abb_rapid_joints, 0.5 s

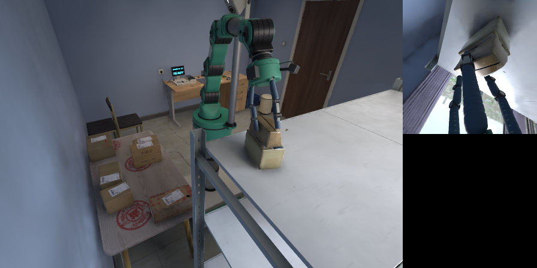R joints -68 27 2 62 3 57 84, 375 902 870, 16 52 -84, -25 -80 -55, 70. Torso joints 278. Camera 843 1281 1190, -42 -73 -53, -87 50 0
MoveAbsJ [-68.3,26.7,1.7,61.6,3.2,57.0,84.4], vmax, fine, tool0;
g_MoveTo 69.8;
Set_torso [277.9];

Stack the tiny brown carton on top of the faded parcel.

MoveAbsJ [-68.3,26.6,1.9,61.9,3.2,56.6,84.4], vmax, fine, tool0;
g_MoveTo 101.8;
